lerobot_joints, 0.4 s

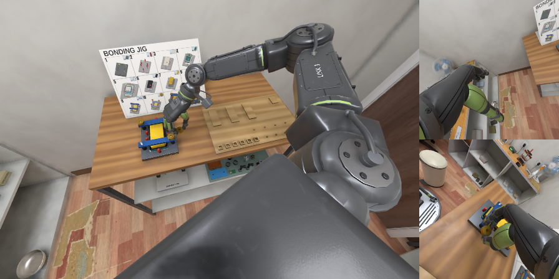R joints 96 53 -114 101 119 -43 -50, 449 -167 103, -1 -1 -100, 15 99 -1, 20, tips 15 29 124, 24 64 125, 6 63 125, -10 43 56, -22 42 51. L joints 124 71 -73 101 92 -105 31, 402 370 476, 0 0 -100, -100 0 0, 96, tips 15 12 123, 21 -106 124, 4 -106 125, -13 -107 122, -28 -104 102. Torso joints 427. Base. Head -37 56. Camera 79 -42 583, 45 -33 -83, -60 -80 0
{"right_j1.pos": 95.9, "right_j2.pos": 52.7, "right_j3.pos": -114.0, "right_j4.pos": 101.0, "right_j5.pos": 118.9, "right_j6.pos": -42.8, "right_j7.pos": -50.3, "right_grip.pos": 21, "right_thumb_x.pos": 14.7, "right_thumb_y.pos": 28.8, "right_thumb_z.pos": 124.1, "right_index_x.pos": 24.0, "right_index_y.pos": 64.2, "right_index_z.pos": 125.4, "right_middle_x.pos": 5.8, "right_middle_y.pos": 63.4, "right_middle_z.pos": 125.2, "right_ring_x.pos": -10.0, "right_ring_y.pos": 42.9, "right_ring_z.pos": 55.9, "right_little_x.pos": -21.8, "right_little_y.pos": 42.1, "right_little_z.pos": 51.1, "left_j1.pos": 124.4, "left_j2.pos": 70.6, "left_j3.pos": -72.8, "left_j4.pos": 101.2, "left_j5.pos": 92.0, "left_j6.pos": -104.7, "left_j7.pos": 30.7, "left_grip.pos": 100, "left_thumb_x.pos": 15.1, "left_thumb_y.pos": 12.0, "left_thumb_z.pos": 123.1, "left_index_x.pos": 21.1, "left_index_y.pos": -105.7, "left_index_z.pos": 124.2, "left_middle_x.pos": 4.0, "left_middle_y.pos": -106.2, "left_middle_z.pos": 125.3, "left_ring_x.pos": -12.5, "left_ring_y.pos": -106.9, "left_ring_z.pos": 121.5, "left_little_x.pos": -28.1, "left_little_y.pos": -104.4, "left_little_z.pos": 102.2, "t1.pos": 426.7, "forward.pos": 0.0, "left.pos": 0.0, "turn_left.pos": 0.0, "pan.pos": -36.5, "tilt.pos": 56.2}

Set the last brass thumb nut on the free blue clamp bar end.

{"right_j1.pos": 92.2, "right_j2.pos": 34.5, "right_j3.pos": -108.1, "right_j4.pos": 86.5, "right_j5.pos": 124.6, "right_j6.pos": -48.3, "right_j7.pos": -57.1, "right_grip.pos": 5, "right_thumb_x.pos": 15.8, "right_thumb_y.pos": 42.3, "right_thumb_z.pos": 120.3, "right_index_x.pos": 22.7, "right_index_y.pos": 57.0, "right_index_z.pos": 123.3, "right_middle_x.pos": 5.9, "right_middle_y.pos": 57.1, "right_middle_z.pos": 122.8, "right_ring_x.pos": -10.3, "right_ring_y.pos": 42.4, "right_ring_z.pos": 56.0, "right_little_x.pos": -21.2, "right_little_y.pos": 41.6, "right_little_z.pos": 51.2, "left_j1.pos": 124.3, "left_j2.pos": 70.8, "left_j3.pos": -72.8, "left_j4.pos": 101.5, "left_j5.pos": 92.1, "left_j6.pos": -104.6, "left_j7.pos": 30.8, "left_grip.pos": 100, "left_thumb_x.pos": 15.1, "left_thumb_y.pos": 12.0, "left_thumb_z.pos": 123.1, "left_index_x.pos": 21.1, "left_index_y.pos": -105.6, "left_index_z.pos": 124.2, "left_middle_x.pos": 4.0, "left_middle_y.pos": -106.2, "left_middle_z.pos": 125.3, "left_ring_x.pos": -12.5, "left_ring_y.pos": -106.9, "left_ring_z.pos": 121.5, "left_little_x.pos": -28.1, "left_little_y.pos": -104.4, "left_little_z.pos": 102.2, "t1.pos": 428.4, "forward.pos": 0.0, "left.pos": 0.1, "turn_left.pos": 0.0, "pan.pos": -36.5, "tilt.pos": 56.2}
